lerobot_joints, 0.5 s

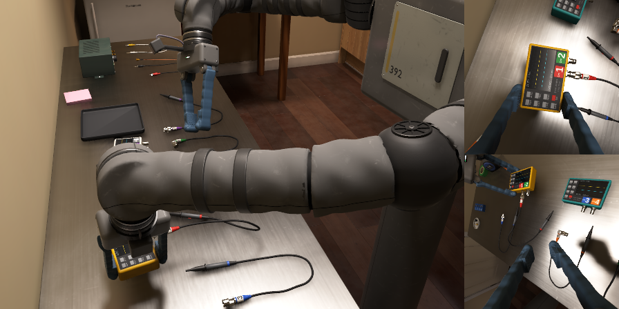R joints 73 66 -69 121 -105 74 17, 492 -184 1023, 24 54 -80, 31 -83 -47, 28. L joints 88 14 -99 50 -90 82 -82, 688 41 920, 0 -37 -93, -100 -1 0, 69. Camera 750 601 1490, -33 -77 -55, -92 40 -1
{"right_j1.pos": 73.2, "right_j2.pos": 66.2, "right_j3.pos": -68.7, "right_j4.pos": 121.0, "right_j5.pos": -105.1, "right_j6.pos": 74.1, "right_j7.pos": 17.3, "right_grip.pos": 23, "left_j1.pos": 88.1, "left_j2.pos": 14.0, "left_j3.pos": -99.3, "left_j4.pos": 49.8, "left_j5.pos": -89.7, "left_j6.pos": 82.1, "left_j7.pos": -82.2, "left_grip.pos": 55}

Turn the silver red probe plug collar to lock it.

{"right_j1.pos": 74.4, "right_j2.pos": 67.0, "right_j3.pos": -69.1, "right_j4.pos": 123.2, "right_j5.pos": -108.4, "right_j6.pos": 75.4, "right_j7.pos": 19.2, "right_grip.pos": 23, "left_j1.pos": 85.9, "left_j2.pos": 10.4, "left_j3.pos": -101.4, "left_j4.pos": 44.3, "left_j5.pos": -91.0, "left_j6.pos": 82.1, "left_j7.pos": -84.3, "left_grip.pos": 47}
